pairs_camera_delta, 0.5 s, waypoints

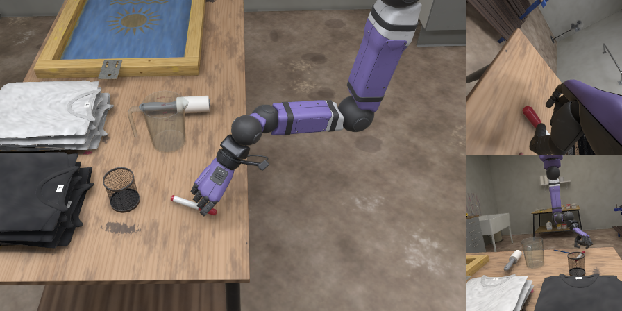R -71 129 1259, -35 53 77, -39 67 -63, 16, tips 17 23 104, 17 72 105, 7 36 87, -9 32 78, -18 32 70. Base. Camera 1879, -3 -70 -72

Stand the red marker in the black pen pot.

position x=+0 y=+29 z=+28 grip=-1 thumb thumb_x=+0 thumb_y=+0 thumb_z=+0 index index_x=+0 index_y=+0 index_z=+0 middle middle_x=+0 middle_y=+0 middle_z=+0 ring ring_x=+0 ring_y=+0 ring_z=+0 little little_x=+0 little_y=+0 little_z=+1 | base forward=+0 left=+0 turn_left=+0.0
